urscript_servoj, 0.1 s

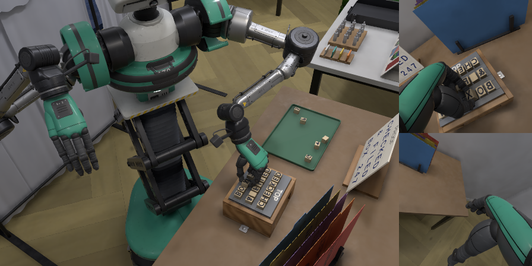R joints 24 70 23 139 80 -106 41, 351 -301 366, 1 0 -100, 100 0 1, 96, tips 15 -12 123, 21 106 124, 4 106 125, -13 107 122, -28 104 102. L joints 84 43 -97 120 43 -85 113, 454 89 106, -2 -17 -98, -88 -47 10, 8, tips 16 -30 125, 16 -60 126, 6 -45 63, -10 -43 56, -22 -42 51. Torso joints 269. Base. Camera 983 -316 954, -64 31 -70, 48 88 -5
servoj([0.4249, 1.2260, 0.4014, 2.4285, 1.3929, -1.8549, 0.7104]) # right
rq_move(0) # right
set_thumb([0.015, -0.012, 0.123]) # right
set_index([0.021, 0.106, 0.124]) # right
set_middle([0.004, 0.106, 0.125]) # right
set_ring([-0.013, 0.107, 0.122]) # right
set_little([-0.028, 0.104, 0.102]) # right
servoj([1.4680, 0.7506, -1.6846, 2.0961, 0.7496, -1.4905, 1.9805]) # left
rq_move(235) # left
set_thumb([0.016, -0.030, 0.125]) # left
set_index([0.016, -0.060, 0.126]) # left
set_middle([0.006, -0.045, 0.063]) # left
set_ring([-0.010, -0.043, 0.056]) # left
set_little([-0.022, -0.042, 0.051]) # left
set_torso([0.269])
set_base([0.000, 0.000, 0.0000])

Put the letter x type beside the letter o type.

servoj([0.4266, 1.2284, 0.3987, 2.4277, 1.3937, -1.8532, 0.7115]) # right
servoj([1.4949, 0.6714, -1.7311, 2.0710, 0.7217, -1.5847, 1.9965]) # left
rq_move(255) # left
set_thumb([0.017, -0.041, 0.122]) # left
set_index([0.017, -0.051, 0.123]) # left
set_little([-0.021, -0.042, 0.051]) # left
set_base([0.000, 0.000, 0.0001])
